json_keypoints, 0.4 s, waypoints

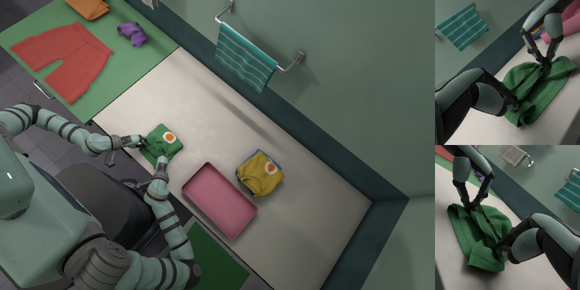R 388 -58 31, 31 31 -90, 79 44 42, 0, tips 14 30 104, 18 38 104, 4 35 104. L 381 46 31, 35 -27 -90, -84 33 -43, 0, tips 14 -30 105, 18 -42 105, 3 -37 105. Base. Camera 286 -330 1037, 29 13 -95, 65 -75 10
{"right": {"points": [351.4, -95.5, 138.5, 380.2, -62.5, 26.3, 396.1, -53.7, 34.8], "thumb": [13.6, 29.8, 103.6], "index": [18.0, 37.9, 104.1], "middle": [3.8, 34.9, 103.6]}, "left": {"points": [338.7, 78.1, 139.2, 372.3, 49.3, 27.2, 389.1, 42.6, 35.7], "thumb": [13.9, -30.3, 104.8], "index": [17.9, -41.8, 105.4], "middle": [3.3, -37.2, 104.7]}, "base": [0.0, 0.0, 0.000]}

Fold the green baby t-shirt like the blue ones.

{"right": {"points": [351.4, -93.1, 140.9, 364.0, -68.2, 22.7, 394.8, -50.6, 35.7], "thumb": [12.4, 21.6, 104.5], "index": [17.9, 56.3, 105.5], "middle": [2.4, 56.3, 105.4]}, "left": {"points": [339.3, 75.2, 142.1, 355.9, 52.0, 24.0, 388.1, 38.4, 37.1], "thumb": [13.0, -22.0, 104.6], "index": [18.1, -57.7, 106.6], "middle": [3.4, -53.4, 104.8]}}
